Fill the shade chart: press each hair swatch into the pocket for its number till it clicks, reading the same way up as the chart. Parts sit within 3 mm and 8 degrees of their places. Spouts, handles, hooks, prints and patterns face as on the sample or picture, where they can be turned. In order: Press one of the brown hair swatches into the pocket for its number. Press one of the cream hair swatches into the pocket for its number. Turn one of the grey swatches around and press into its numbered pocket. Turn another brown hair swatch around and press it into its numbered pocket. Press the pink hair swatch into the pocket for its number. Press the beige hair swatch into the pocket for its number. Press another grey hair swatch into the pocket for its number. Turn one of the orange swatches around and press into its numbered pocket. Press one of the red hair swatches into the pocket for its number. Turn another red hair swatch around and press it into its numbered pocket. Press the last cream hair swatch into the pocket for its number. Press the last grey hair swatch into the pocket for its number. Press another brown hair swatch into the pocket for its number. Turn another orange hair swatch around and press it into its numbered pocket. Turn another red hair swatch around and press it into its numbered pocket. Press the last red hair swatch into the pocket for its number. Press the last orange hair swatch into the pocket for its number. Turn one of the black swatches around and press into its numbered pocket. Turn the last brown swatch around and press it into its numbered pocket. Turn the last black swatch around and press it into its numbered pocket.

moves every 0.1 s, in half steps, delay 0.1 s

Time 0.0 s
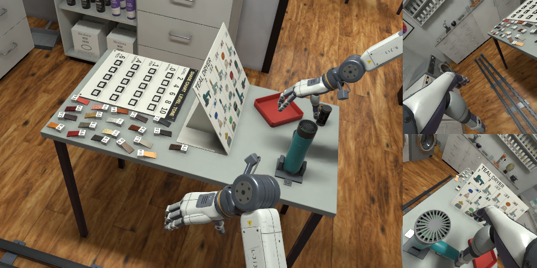C546 R592706481500600500404500526096t515488623i521606624m504606625r487607622l472604602e667596460 L508696368500600500596500474096t515512623i521394624m504394625r487393622l472396602e550683288

hold
Lm500502500
Li498500500m500519499r500511501l500502501
Li496500500m500544485r500542494l502524507
Li495500500m501556462r502564467l506554496
Lm502543456r503553447l507562468
Li498500500m502519467r502525453l504540454
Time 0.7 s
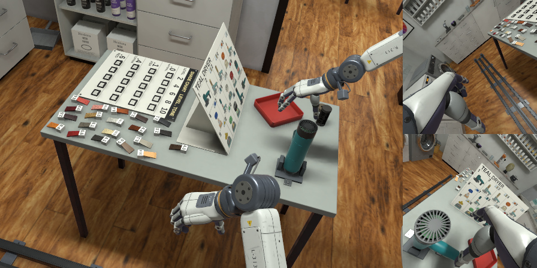C546 R592706481500600500404500526096t515488623i521606624m504606625r487607622l472604602e667596460 L508696368500600500596500474077t515512623i517395624m505446601r488448605l476435606e550683288

Lr501504475l502513464
Lm501502493
Lm500500496r500500498
R500494500 L500496500m500500497r500500498l501500498
R500482500e500482500 L500482500e500482500
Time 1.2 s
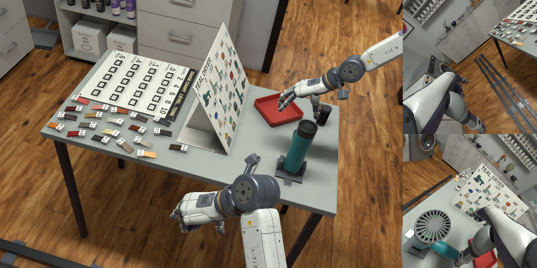C546 R592706481500600500404500526096t515488623i521606624m504606625r487607622l472604602e667596460 L508696368500600500596500474072t515512623i516395624m506456575r490460567l479461563e550683288

R500464500e500464500 L500464500l500500498e500464500
R500450500e501452498 L500448500l500500498e499450502
R500446500e505452496 L500446500e499450502
R500448500e505452496 L500448500e499452502
R500456500e500456500 L500456500l500500499e500456500
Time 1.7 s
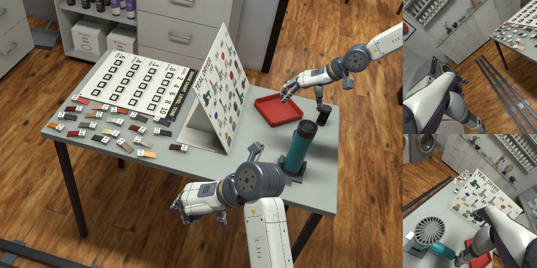C546 R592695481500600500404500526096t515488623i521606624m504606625r487607622l472604602e668588459 L508685368500600500596500474072t515512623i516395624m506456575r490460566l479461560e549675288

R500458500e500456500 L500458500e500456500
R500460500e499458502 L500460500e500458500
R500470500e492462507 L500468500e502464497
R500486500e492476507
R500498500
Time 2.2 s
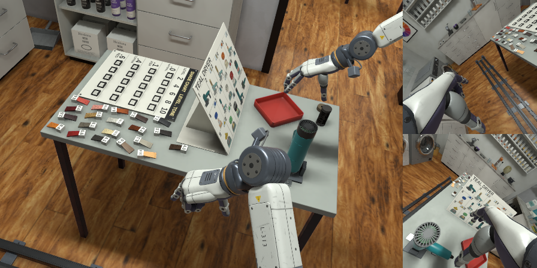C546 R592686481500600500404500526096t515488623i521606624m504606625r487607622l472604602e667577460 L508676368500600500596500474072t515512623i516395624m506456575r490460566l478461560e549664288

hold
hold
hold
hold
B501500498
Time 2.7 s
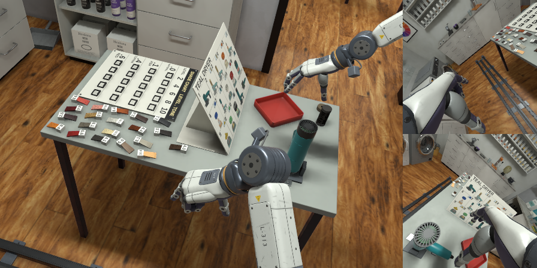C546 R592686481500600500404500526096t515488623i521606624m504606625r487607622l472604602e667576460 L508676368500600500596500474072t515512623i516395624m506456575r490460566l478461560e550663288

B505500494
B510500487
B516500480
B521500473
B526501467
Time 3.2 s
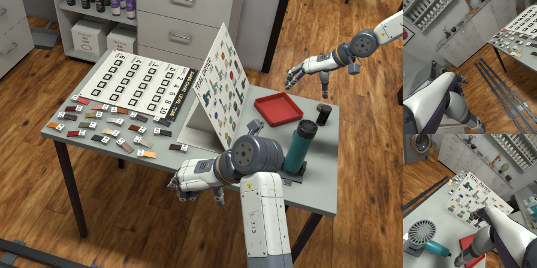C546 R594686486500600500405500531096t515488623i521606624m504606625r487607622l472604602e667576461 L505676376500600500595500469072t515512623i516395624m506456575r490460566l478461560e544663293

B531502462
B537503456
B542505450
B546507446
B551510442
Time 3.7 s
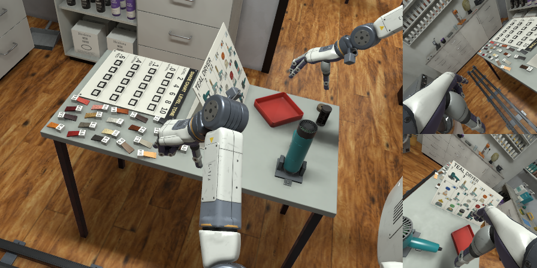C546 R598686499500600500411500546096t515488623i521606624m504606625r487607622l472604602e667576463 L493676406500600500589500454072t515512623i516395624m506456575r490460566l478461560e519663316

B555513438
B558516434
B561521430
B563525428
B564529426
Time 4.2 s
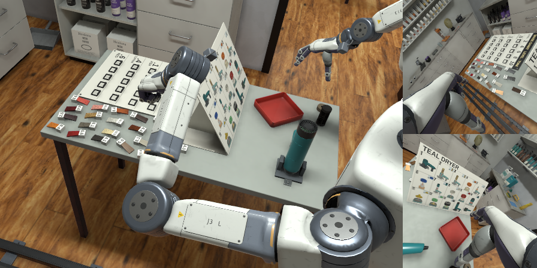C546 R605686514500600500425500566096t515488623i521606624m504606625r487607622l472604602e663576462 L479676449500600500575500434072t515512623i516395624m506456575r490460566l478461560e484663354

B562534426
B562538424
B561541423
L500500500 B557544425
B554547425
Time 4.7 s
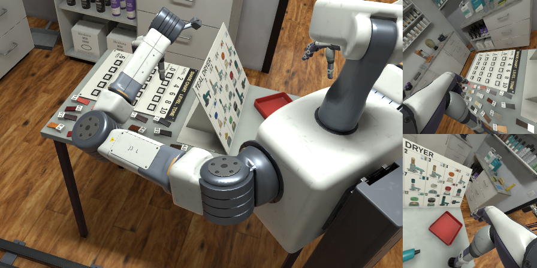C546 R610686519500600500447500585096t515488623i521606624m504606625r487607622l472604602e652576453 L472676492500600500553500415072t515512623i516395624m506456575r490460566l478461560e451663401

B550549427
B544549430
B539548433
B535547434
B530545439
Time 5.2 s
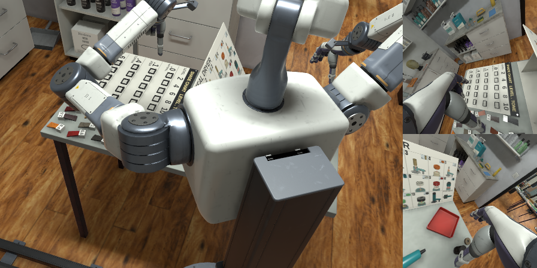C546 R613686512500600500472500596096t515488623i521606624m504606625r487607622l472604602e636576439 L472676523500600500528500404072t515512623i516395624m506456575r490460566l478461560e428663442

B525542444
B521540448
B516535454
B513531458
B510526464
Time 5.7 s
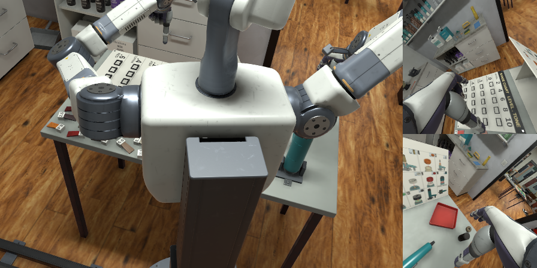C546 R613686501500600500491500600096t515488623i521606624m504606625r487607622l472604602e621576424 L478676539500600500509500400072t515512623i516395624m506456575r490460566l478461560e418663471

B508522471
B506517477
B504512483
B502508490
B501504496
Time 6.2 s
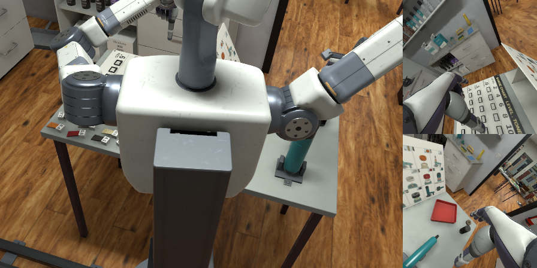C546 R614686493500600500500500600096t515488623i521606624m504606625r487607622l472604602e613576415 L483676545500600500499500400072t515512623i516395624m506456575r490460566l478461560e416663484

B501503496
B502507491
B503512483
B504518476
B506524470
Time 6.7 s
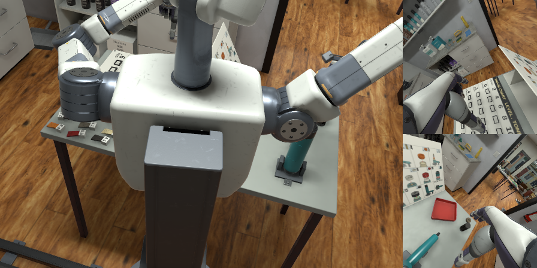C546 R614686490500600500504500600096t515488623i521606624m504606625r487607622l472604602e611576413 L485676546500600500496500400072t515512623i516395624m506456575r490460566l478461560e416663487

B507529464
B506534457
B506540451
B506546446
B504551442
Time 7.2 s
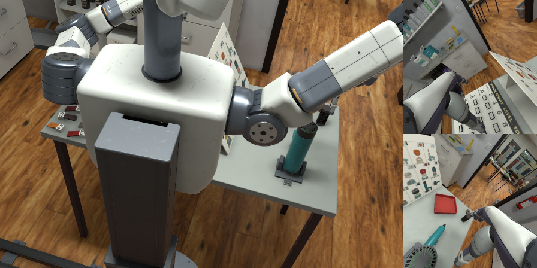C546 R611686475500600500520500598096t515488623i521606624m504606625r487607622l472604602e596576400 L492676551500600500480500402072t515512623i516395624m506456575r490460566l478461560e414663503

B502555438
B500559435
B497563432
B494567428
B489569425
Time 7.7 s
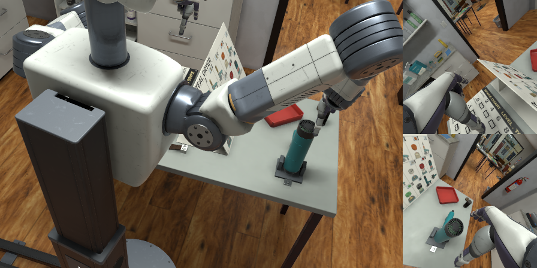C546 R595686449500600500543500590096t515488623i521606624m504606625r487607622l472604602e565576381 L498676552500600500457500410072t515512623i516395624m506456575r490460566l478461560e412663523

B485570425
B481570425
B476570423
B474566424
B470565425
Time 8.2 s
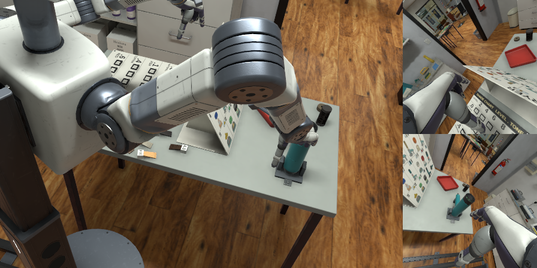C546 R560686413500600500569500572096t515488623i521606624m504606625r487607622l472604602e505576356 L500676540500600500431500428072t515512623i516395624m506456575r490460566l478461560e410663542

B466561427
B465556430
B465551432
B464546435
B464541439
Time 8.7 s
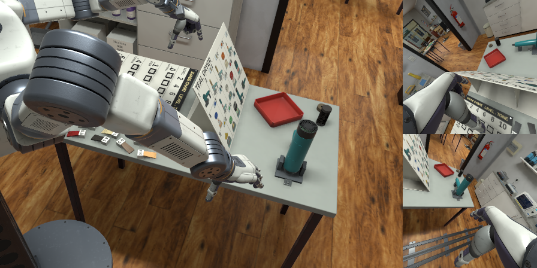C546 R523686384500600500584500553096t515488623i521606624m504606625r487607622l472604602e462576344 L496676523500600500416500446072t515512623i516395624m506456575r490460566l478461560e409663546

B466536443
B469530449
B470525454
B474521459
B478518465
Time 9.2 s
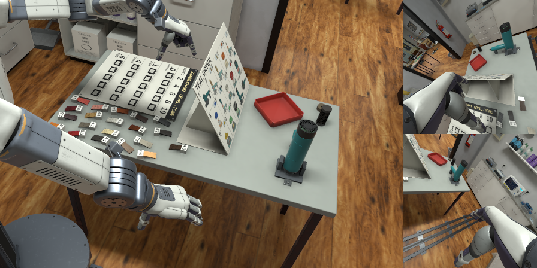C546 R489686362500600500593500536096t515488623i521606624m504606625r487607622l472604602e419576335 L489676503500600500407500464072t515512623i516395624m506456575r490460566l478461560e409663544

B482513472
B485509478
B490506485
B495504492
hold
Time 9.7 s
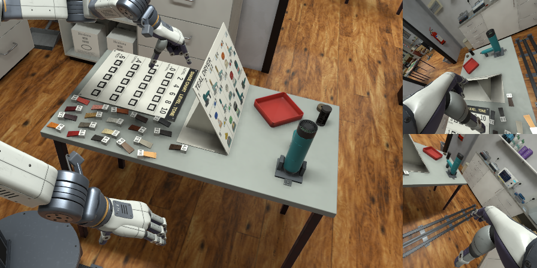C546 R473686353500600500596500527096t515488623i521606624m504606625r487607622l472604602e398576332 L485676493500600500404500473072t515512623i516395624m506456575r490460566l478461560e409663541

hold
hold
hold
hold
hold
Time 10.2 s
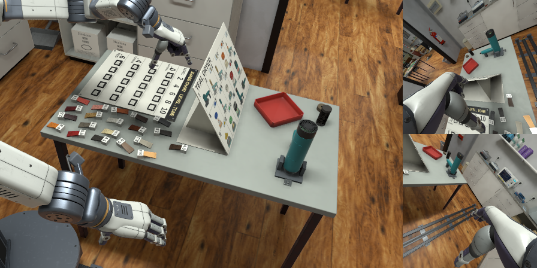C546 R473686353500600500596500527096t515488623i521606624m504606625r487607622l472604602e398576332 L486676493500600500404500473072t515512623i516395624m506456575r490460566l478461560e409663541

hold
hold
hold
hold
E501501
E514507
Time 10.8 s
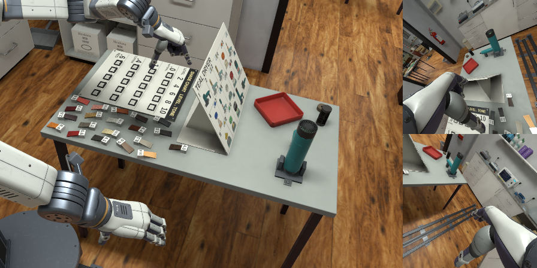C546 R473686353500600500596500527096t515488623i521606624m504606625r487607622l472604602e397576332 L486676493500600500404500473072t515512623i516395624m506456575r490460566l478461560e409663541

E540519
E573535
E605550
E629561
E641567
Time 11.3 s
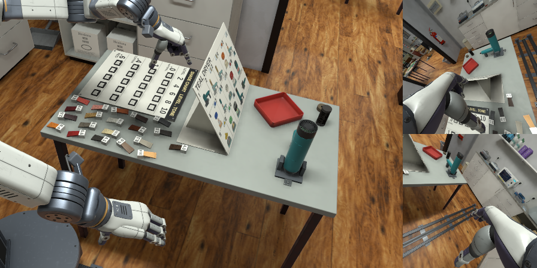C546 R473686353500600500596500527096t515488623i521606624m504606625r487607622l472604602e397576332 L486676493500600500404500473072t515512623i516395624m506456575r490460566l478461560e409663541

E640567
E627561
E602549
E567532
hold
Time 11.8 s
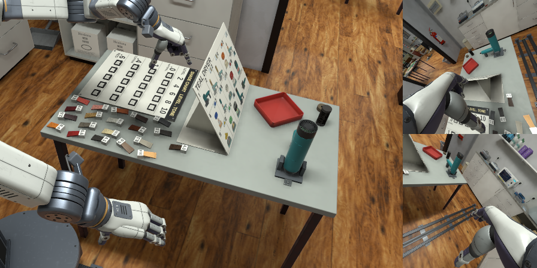C546 R473686353500600500596500527096t515488623i521606624m504606625r487607622l472604602e397576332 L486676493500600500404500473072t515512623i516395624m506456575r490460566l478461560e409663541

hold
hold
hold
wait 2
L500502500t500499500i500501500
L492518501500492500500t500488501i500511501
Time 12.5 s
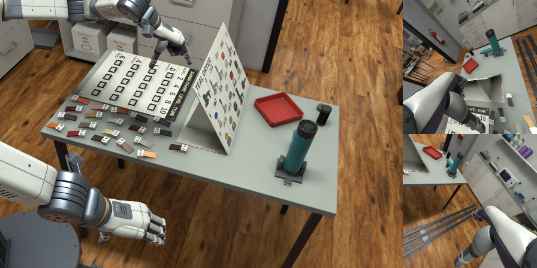C546 R473686353500600500596500527096t515488623i521606624m504606625r487607622l472604602e397576332 L486676493500600500404500473072t515512623i516395624m506456575r490460566l478461560e409663541

L484536500500484500500
L476560500500476500500t500485501i500515501
L469576500500470500500t500487500i500514500
L462590502500466500500t500486500i500514500
L460596500500462500500t500487500i500513500
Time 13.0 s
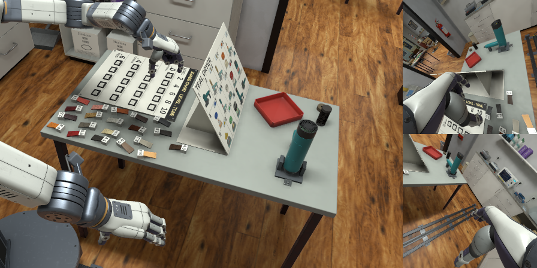C546 R473686353500600500596500527096t515488623i521606624m504606625r487607622l472604602e397576332 L481687493500600500409500458047t515496624i516412625m506456575r490460566l478461560e406670540

L459600502500460500500t500488500i500512500e477552490
L459600499500462500500t500490500i499505500
L460598500502462501500t500498500i500504500
L460598500502462501500t500498500i500502500
L462600502500462500500
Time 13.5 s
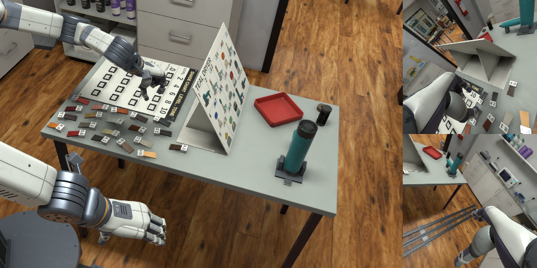C546 R473686353500600500596500527096t515488623i521606624m504606625r487607622l472604602e398576332 L471711494500600500427500431023t515480624i515426625m506456575r490460566l478461560e400684538

L462598502500464500500t501489498i501511498m500500498r500499498l501499498e472548481
L466590500500468500500t500496499i500504499m500500499r500499500l501500500
L473580501500474500500t501488498i501512498m500500497r500499498l500500498
L482564500500482500500t499504501i499495501m500500501r500500501l500500501
L486548501500486500500
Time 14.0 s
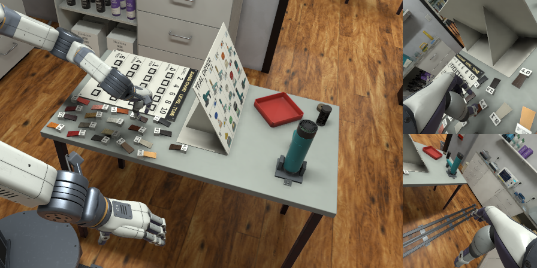C546 R473686353500600500596500527096t515488623i521606624m504606625r487607622l472604602e398576332 L462734494500600500451500413013t516473623i516434624m506456573r490459565l479461559e393696533

L492530501
L496518499
L500508500
hold
hold
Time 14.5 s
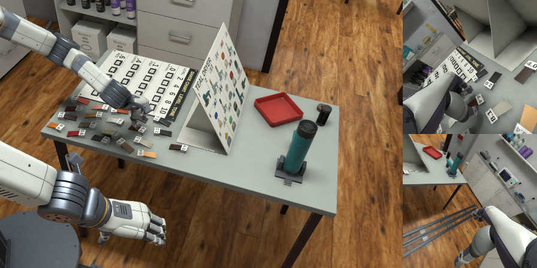C546 R473686353500600500596500527096t515488623i521606624m504606625r487607622l472604602e398576332 L460742494500600500456500410020t515478624i515429625m506456574r490460566l479461560e391699531

hold
L506520502
L509538505
L509548505502500501500e500506494
L506542502e500504494
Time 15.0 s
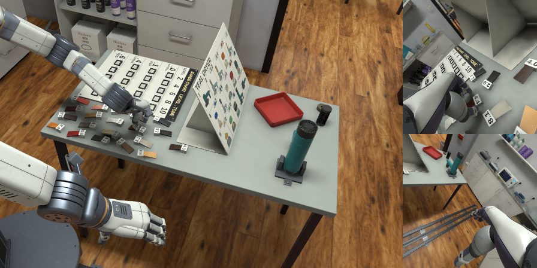C546 R473686353500600500596500527096t515488623i521606624m504606625r487607622l472604602e398576332 L461747495500600500456500410020t515478624i515429625m506456574r490460566l479461560e390700530

L503534500
L500526500
L499516502
L500510500
hold
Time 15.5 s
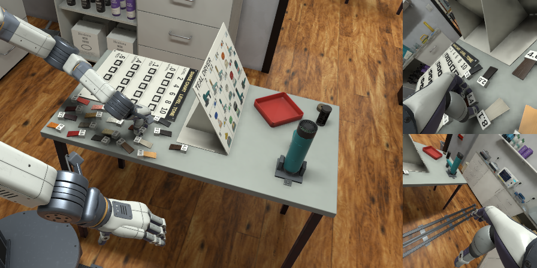C546 R473686353500600500596500527096t515488623i521606624m504606625r487607622l472604602e397576332 L462754495500600500456500410020t515478624i515429625m506456574r490460566l479461560e390701529

hold
hold
L499494502
L499486502t501495500i500504500
hold
hold
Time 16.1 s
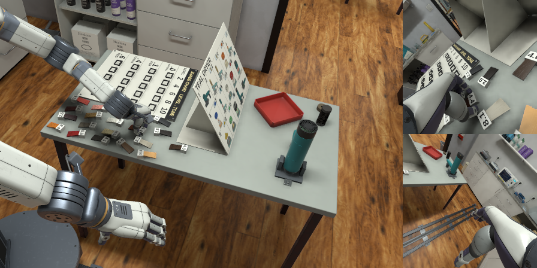C546 R473686353500600500596500527096t515488623i521606624m504606625r487607622l472604602e398576332 L462752495500600500456500410015t515474624i515432625m506456574r490460566l479461560e390701529

Lt500496500i500504500
Lt500496500
L502498501t499500500i500501500
Lt500495499i500505499m500500499r500500499l500500499
Lt501490497i501509497m500500497r500500497l500500497
L500498500t502487497i502512497l501500497
